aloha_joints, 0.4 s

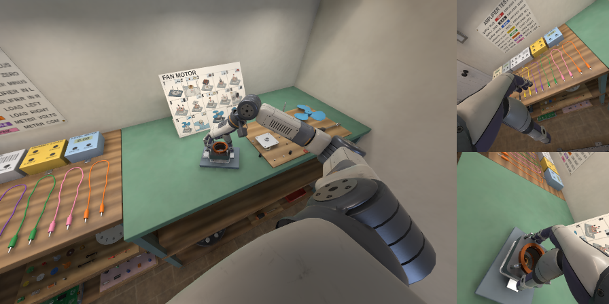R joints 29 61 -23 112 79 -71 -18, 505 -288 68, 2 -1 -100, 66 75 1, 87, tips 15 -4 125, 24 98 127, 6 98 126, -10 42 56, -22 41 51. L joints 89 97 -51 126 94 -89 31, 380 400 304, 0 0 -100, -100 0 0, 96, tips 15 12 123, 21 -106 124, 4 -106 125, -13 -107 122, -28 -104 102. Torso joints 618. Base. Camera 114 -47 530, 55 -40 -73, -59 -81 0
[1.559, 1.684, -0.887, 2.208, 1.644, -1.553, 0.548, 1.00, 0.015, 0.012, 0.123, 0.021, -0.106, 0.124, 0.004, -0.106, 0.125, -0.013, -0.107, 0.122, -0.028, -0.104, 0.102, 0.502, 1.060, -0.401, 1.946, 1.372, -1.237, -0.311, 0.91, 0.015, -0.004, 0.125, 0.024, 0.098, 0.127, 0.006, 0.098, 0.126, -0.010, 0.042, 0.056, -0.022, 0.041, 0.051, 0.618, 0.000, 0.000, 0.000]

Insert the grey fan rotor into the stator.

[1.559, 1.684, -0.887, 2.208, 1.644, -1.554, 0.548, 1.00, 0.015, 0.012, 0.123, 0.021, -0.106, 0.124, 0.004, -0.106, 0.125, -0.013, -0.107, 0.122, -0.028, -0.104, 0.102, 0.501, 1.061, -0.401, 1.946, 1.372, -1.237, -0.311, 0.98, 0.015, -0.008, 0.124, 0.024, 0.102, 0.125, 0.006, 0.103, 0.126, -0.010, 0.040, 0.062, -0.021, 0.040, 0.056, 0.618, 0.000, 0.000, 0.000]
